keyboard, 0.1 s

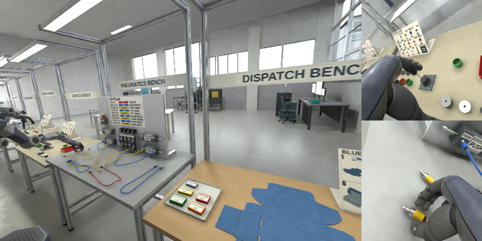R -1119 561 1509, -4 99 13, 87 -3 50, 27, tips 15 26 124, 23 68 125, 6 68 125, -10 40 66, -22 39 60. L -1611 263 1537, -2 98 21, 10 21 -97, 96, tips 15 12 123, 24 -106 124, 6 -106 125, -10 -40 66, -21 -39 60. Base. Camera 1416, -1 19 98, 100 6 0

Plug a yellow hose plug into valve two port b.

R> x5 thumb -1 5 0 index 0 -4 0 middle 0 -4 0
